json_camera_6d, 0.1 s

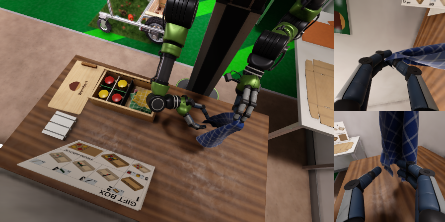R 167 48 672, 78 62 8, -55 74 -38, 34, tips 0 -26 146, 12 25 147, -12 25 147. L 230 18 481, -35 91 -21, -8 20 98, 0, tips 0 3 145, 12 -3 148, -12 -5 147. Base. Camera 813, 7 -41 -91
{"right": {"position": [0.167, 0.048, 0.672], "rotation": [0.292, -0.257, -0.921, -0.549, 0.743, -0.382], "gripper": 0.034, "thumb": [0.000, -0.026, 0.146], "index": [0.012, 0.025, 0.147], "middle": [-0.012, 0.025, 0.147]}, "left": {"position": [0.230, 0.018, 0.481], "rotation": [-0.934, -0.357, -0.001, -0.077, 0.199, 0.977], "gripper": 0.000, "thumb": [0.000, 0.003, 0.145], "index": [0.012, -0.003, 0.148], "middle": [-0.012, -0.005, 0.147]}, "base": [0.000, 0.000, 0.000]}

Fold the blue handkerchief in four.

{"right": {"position": [0.170, 0.050, 0.673], "rotation": [0.301, -0.251, -0.920, -0.543, 0.748, -0.382], "gripper": 0.034, "thumb": [0.000, -0.026, 0.146], "index": [0.012, 0.025, 0.147], "middle": [-0.012, 0.025, 0.147]}, "left": {"position": [0.230, 0.018, 0.481], "rotation": [-0.934, -0.357, -0.002, -0.078, 0.199, 0.977], "gripper": 0.000, "thumb": [0.000, -0.020, 0.131], "index": [0.012, 0.017, 0.136], "middle": [-0.012, 0.014, 0.136]}, "base": [0.000, 0.000, 0.000]}
